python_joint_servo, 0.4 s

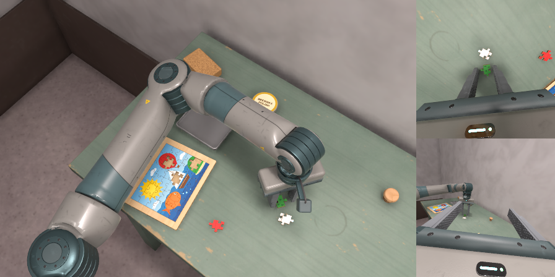R joints 74 30 -22 85 -62 75 -34, 659 -112 322, 6 100 -7, 100 -6 4, 128. L joints 94 59 -76 111 -81 106 -28, 538 352 18, -1 0 -100, -99 -15 1, 39. Torso joints 463. Camera 354 32 995, 3 46 -89, 99 -12 -3
right.servo_j([1.283, 0.532, -0.386, 1.485, -1.077, 1.313, -0.585])
right.gripper.move(0.128)
left.servo_j([1.644, 1.032, -1.326, 1.935, -1.420, 1.842, -0.489])
left.gripper.move(0.039)
torso.move(0.463)

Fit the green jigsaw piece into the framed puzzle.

left.servo_j([1.635, 1.038, -1.325, 1.945, -1.428, 1.829, -0.488])
left.gripper.move(0.036)
